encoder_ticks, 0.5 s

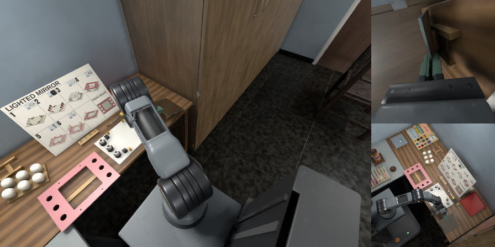R joints 21 65 91 85 -62 63, 484 -341 841, -8 -91 -40, 3 40 -92, 4. Torso joints 546. Base. Head -55 53. Camera -17 106 1565, 35 -50 -80, -82 -57 0
2288,2790,3078,3020,1343,2769,4,546,0,0,2048,1423,2648

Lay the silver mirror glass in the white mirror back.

2282,2707,3168,2974,1361,2787,0,546,0,0,2048,1424,2648
